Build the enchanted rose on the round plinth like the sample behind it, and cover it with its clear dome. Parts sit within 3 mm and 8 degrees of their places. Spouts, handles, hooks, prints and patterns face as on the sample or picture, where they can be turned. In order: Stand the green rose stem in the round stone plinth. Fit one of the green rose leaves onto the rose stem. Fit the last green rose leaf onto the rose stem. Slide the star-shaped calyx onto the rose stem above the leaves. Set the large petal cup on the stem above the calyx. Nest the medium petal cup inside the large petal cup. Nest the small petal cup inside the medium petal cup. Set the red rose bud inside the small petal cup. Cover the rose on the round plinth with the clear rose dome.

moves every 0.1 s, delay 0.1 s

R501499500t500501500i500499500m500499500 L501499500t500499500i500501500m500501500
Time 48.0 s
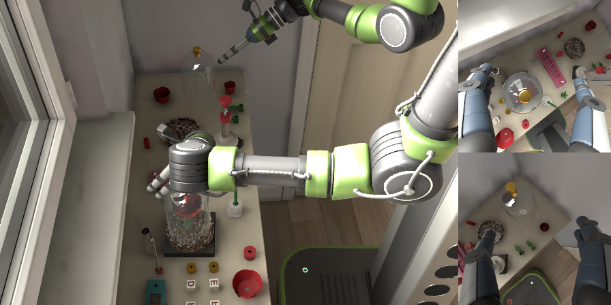C548 R504712544446577535559504581126t500425646i512574647m488574647e589644469 L468704427461582542556484582126t500575645i512426647m488426647e564646377

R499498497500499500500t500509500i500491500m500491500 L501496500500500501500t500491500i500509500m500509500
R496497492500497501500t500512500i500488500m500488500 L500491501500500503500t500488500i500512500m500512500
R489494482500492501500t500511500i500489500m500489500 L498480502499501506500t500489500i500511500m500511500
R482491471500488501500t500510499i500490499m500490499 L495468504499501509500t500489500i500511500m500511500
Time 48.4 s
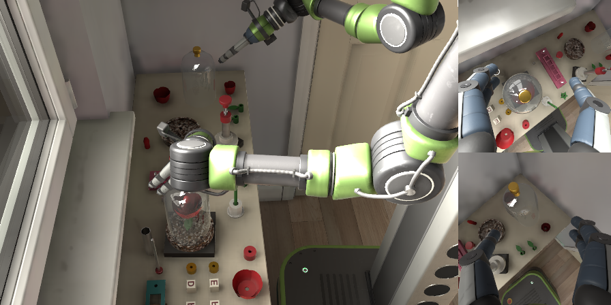C548 R503712543445577534558505582111t500435646i512563647m488563647e589644469 L468703427460581542556485582112t500565646i512436647m488436647e565646377

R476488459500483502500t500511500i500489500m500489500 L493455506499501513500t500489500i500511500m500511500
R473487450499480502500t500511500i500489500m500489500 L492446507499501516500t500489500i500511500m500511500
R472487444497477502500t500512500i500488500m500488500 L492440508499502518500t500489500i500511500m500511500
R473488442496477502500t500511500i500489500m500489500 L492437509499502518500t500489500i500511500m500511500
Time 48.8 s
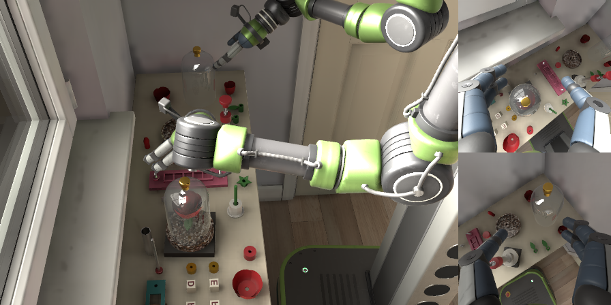C548 R494708529439576523541506591086t500448646i512551647m488551647e592644470 L465688429448575542558495581086t500552646i512449647m488449647e568646376

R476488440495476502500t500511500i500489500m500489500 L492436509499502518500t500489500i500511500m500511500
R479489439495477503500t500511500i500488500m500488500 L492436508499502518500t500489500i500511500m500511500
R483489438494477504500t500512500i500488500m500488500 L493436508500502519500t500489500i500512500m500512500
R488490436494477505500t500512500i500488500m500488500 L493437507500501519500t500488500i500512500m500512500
